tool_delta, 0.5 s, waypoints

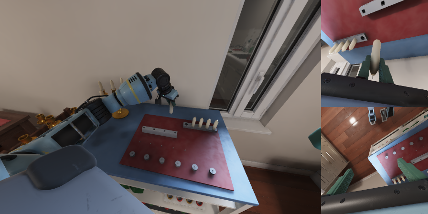R 250 107 51, 0 100 0, -86 0 50, 110. L 69 369 535, 34 90 29, -71 4 70, 20. Base. Head 30 36. Camera 586, 0 59 80, 100 0 0

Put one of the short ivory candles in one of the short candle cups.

R500500500 L616616399483510459480
